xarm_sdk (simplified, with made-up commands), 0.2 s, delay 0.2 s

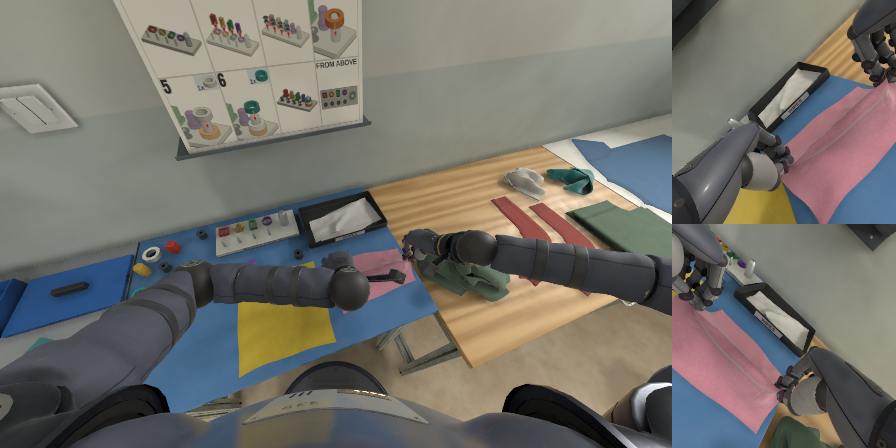R 450 -212 84, 2 3 -100, 87 49 3, 0, tips 12 44 123, 22 52 126, 4 57 124, -12 48 122, -27 50 109. L 390 -23 83, 2 0 -100, -99 -16 -2, 0, tips 16 -53 119, 23 -56 125, 4 -54 123, -12 -52 122, -28 -54 109. Base. Head 0 52. Camera 125 0 660, 62 0 -79, 0 -100 0
right.set_servo_cartesian([450.0, -212.2, 84.0, 178.3, -1.1, 119.4])
right.set_gripper_position(0)
right.move_thumb(11.6, 43.7, 123.3)
right.move_index(22.0, 51.6, 126.1)
right.move_middle(3.7, 56.9, 124.2)
right.move_ring(-12.5, 48.2, 121.9)
right.move_little(-27.5, 49.6, 109.4)
left.set_servo_cartesian([389.8, -22.7, 83.5, -178.6, -0.3, -80.9])
left.set_gripper_position(0)
left.move_thumb(15.6, -53.2, 118.6)
left.move_index(23.0, -56.2, 125.1)
left.move_middle(4.2, -54.3, 123.1)
left.move_ring(-12.2, -52.0, 121.6)
left.move_little(-27.6, -54.0, 109.4)
base.move(0.0, 0.0, 0.0)
head.move(0.0, 52.0)

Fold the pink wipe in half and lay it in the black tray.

right.set_servo_cartesian([455.5, -209.2, 108.6, 177.1, -1.0, 119.5])
right.move_thumb(19.1, 72.3, 109.1)
right.move_index(18.7, 30.5, 116.4)
right.move_middle(4.1, 51.8, 121.9)
right.move_ring(-12.5, 48.9, 122.0)
right.move_little(-27.4, 49.5, 109.4)
left.set_servo_cartesian([393.2, -21.0, 109.1, -178.1, -0.3, -80.9])
left.move_thumb(19.1, -67.9, 110.1)
left.move_index(20.2, -40.6, 118.3)
left.move_middle(4.7, -50.9, 121.3)
left.move_ring(-12.3, -52.0, 121.6)
left.move_little(-27.5, -54.0, 109.4)
